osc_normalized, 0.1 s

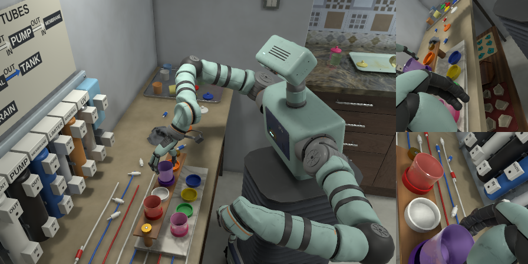R 550 40 1005, 0 0 -100, 97 26 0, 46, tips 13 10 105, 20 69 106, 5 69 105. L 432 334 1003, 0 0 -100, -4 100 0, 43, tips 13 -11 104, 20 -67 105, 5 -67 105. Base. Camera 647 835 1727, -21 -78 -59, -97 26 0

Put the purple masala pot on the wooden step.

[0.001, -0.002, -0.033, 0.000, 0.000, 0.000, 0.23, 0.000, 0.000, 0.000, 0.000, 0.000, 0.000, 0.000, 0.000, 0.000, 0.000, 0.000, 0.000, 0.000, 0.000, 0.000, -0.08, 0.000, 0.000, 0.000, 0.000, 0.000, 0.000, 0.000, 0.000, 0.000, 0.000, 0.000, 0.000]
